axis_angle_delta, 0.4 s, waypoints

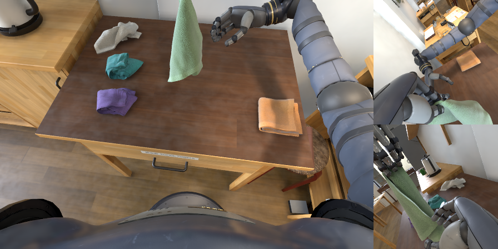R 593 -102 993, -65 65 -39, 70 71 0, 36, tips 15 21 124, 21 72 125, 4 72 125, -12 73 122, -27 75 110. L 588 0 1138, 0 0 -100, -3 100 0, 0, tips 16 -40 125, 23 -52 126, 4 -49 124, -12 -47 122, -27 -49 109. Base. Head 0 62. Camera 115 0 1348, 47 0 -88, 0 -100 0

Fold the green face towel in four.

right position: 0.0 0.8 0.2; rotation: 0.71 0.71 -0.01 3.0; thumb: 0.0 0.0 0.0; index: 0.0 0.0 0.0; middle: 0.0 0.1 0.0; ring: 0.0 0.1 0.0; little: 0.0 0.0 0.0
left position: 0.0 0.0 0.0; rotation: -0.01 -0.01 -1.00 1.9; thumb: 0.4 -3.6 -1.9; index: -0.4 2.2 -1.0; middle: 0.1 0.8 -0.4; ring: 0.0 0.0 0.0; little: 0.0 -0.1 0.0
base: 0.0 0.0 0.0
